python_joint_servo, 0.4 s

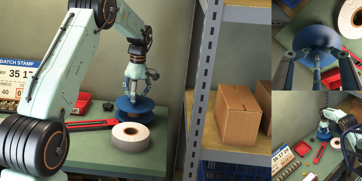R joints 26 37 75 4 61 -133, 518 -262 97, 0 0 -100, -26 97 0, 33, tips 0 -24 146, 22 14 146, -21 13 146. Torso joints 254. Base. Camera -643 -159 659, 91 -8 -41, -6 -100 5
arm.servo_j([0.462, 0.639, 1.311, 0.078, 1.056, -2.326])
arm.gripper.move(0.033)
arm.move_thumb(0.000, -0.024, 0.146)
arm.move_index(0.022, 0.014, 0.146)
arm.move_middle(-0.021, 0.013, 0.146)
torso.move(0.254)
base.move(0.000, 0.000, 0.000)

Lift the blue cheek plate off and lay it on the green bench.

arm.servo_j([0.466, 0.564, 1.268, 0.075, 1.173, -2.321])
arm.gripper.move(0.018)
arm.move_thumb(0.000, 0.002, 0.133)
arm.move_index(-0.008, -0.006, 0.126)
arm.move_middle(0.008, -0.005, 0.126)
